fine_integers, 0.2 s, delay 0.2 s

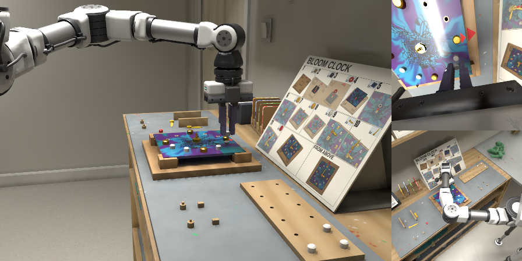R 743 -167 917, 0 -1 -100, 87 -49 1, 11. Base. Camera 42 -823 1182, 65 71 -27, 74 -67 0
74260,-16736,91701,27080,15754,-9,1146,0,0,0

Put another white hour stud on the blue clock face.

78358,-9509,90589,27093,15774,33,0,-2,-5,-2
